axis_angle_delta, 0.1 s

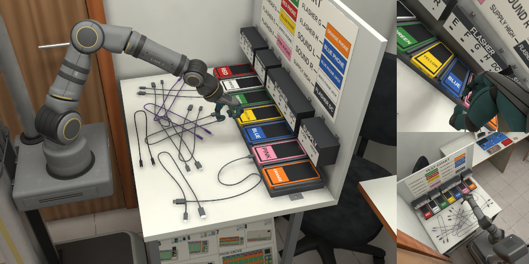R 571 9 914, -1 -2 -100, 99 -14 0, 12, tips 14 22 90, 15 57 92, 5 37 62. Base. Camera 253 -997 1760, 16 74 -65, 97 -22 -1

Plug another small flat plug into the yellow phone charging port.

position: 0.2 2.1 0.3; rotation: -0.19 -0.01 0.98 17.3; gripper: 1.2; thumb: 0.1 -0.1 0.1; index: 0.0 0.0 0.0; middle: 0.0 0.0 0.0
